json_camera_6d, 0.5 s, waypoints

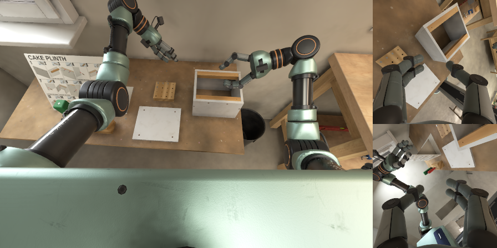R 144 -181 567, -90 18 40, 38 78 49, 43, tips 0 -31 145, 12 30 147, -12 30 147. L -67 -282 659, 58 40 71, 60 38 -70, 44, tips 0 31 146, 12 -30 147, -12 -30 147. Base. Camera 773, 0 -42 -91
{"right": {"position": [0.144, -0.181, 0.567], "rotation": [0.229, -0.595, 0.770, 0.376, 0.784, 0.494], "gripper": 0.043, "thumb": [0.000, -0.031, 0.145], "index": [0.012, 0.030, 0.147], "middle": [-0.012, 0.030, 0.147]}, "left": {"position": [-0.067, -0.282, 0.659], "rotation": [0.550, -0.835, 0.023, 0.603, 0.377, -0.703], "gripper": 0.044, "thumb": [0.000, 0.031, 0.146], "index": [0.012, -0.030, 0.147], "middle": [-0.012, -0.030, 0.147]}, "base": [0.000, 0.000, 0.000]}

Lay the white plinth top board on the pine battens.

{"right": {"position": [0.143, -0.181, 0.567], "rotation": [0.229, -0.595, 0.771, 0.376, 0.784, 0.494], "gripper": 0.044, "thumb": [0.000, -0.031, 0.145], "index": [0.012, 0.030, 0.147], "middle": [-0.012, 0.030, 0.147]}, "left": {"position": [-0.068, -0.282, 0.660], "rotation": [0.550, -0.835, 0.024, 0.603, 0.377, -0.703], "gripper": 0.044, "thumb": [0.000, 0.031, 0.146], "index": [0.012, -0.030, 0.147], "middle": [-0.012, -0.030, 0.147]}, "base": [-0.070, 0.119, -0.036]}
